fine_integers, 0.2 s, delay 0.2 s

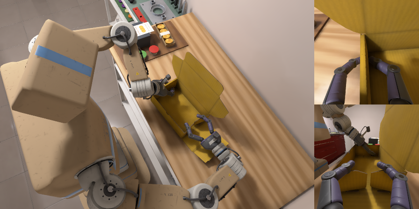R 459 -155 75, -13 99 -7, 99 13 0, 54, tips 0 -37 146, 0 34 146. L 477 66 25, 73 12 -67, 12 -99 -5, 11, tips 0 13 145, 0 -15 146. Base. Camera 103 -357 936, 26 36 -90, 88 -48 6
45873,-15532,7512,-11626,-13190,-10799,5432,0,-3733,14558,0,3358,14602,47688,6644,2482,-27866,-1401,-12350,1110,0,1263,14522,0,-1507,14638,0,0,0

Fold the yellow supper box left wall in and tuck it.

45724,-15569,6572,-11606,-13194,-10901,5586,0,-3745,14568,0,3429,14621,47807,6761,407,-27533,-1501,-12723,1263,0,1446,14522,0,-1456,14684,2,-2,-4
